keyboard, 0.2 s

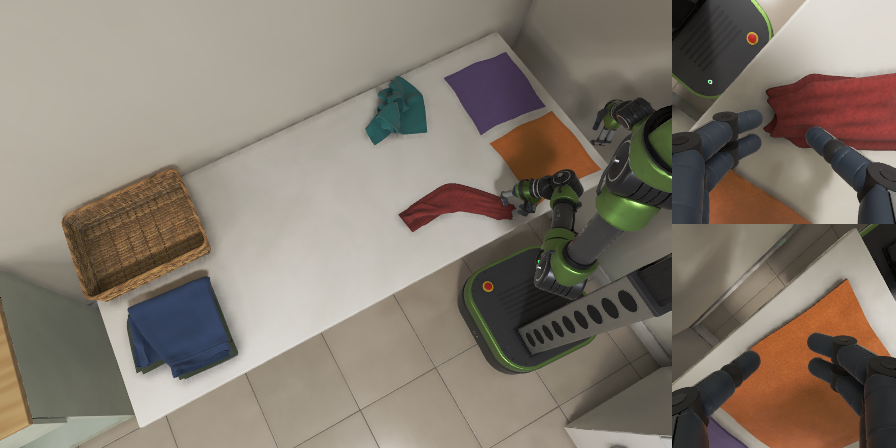R 850 1458 885, 0 100 0, -11 0 -99, 39, tips 0 -28 145, 12 27 147, -12 27 147. L 551 1508 641, -7 100 2, -92 -7 38, 36, tips 0 27 145, 12 -26 146, -12 -26 147. Base. Camera 1560, -3 93 36, 100 3 0

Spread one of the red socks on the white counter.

L> a2 f8 j1
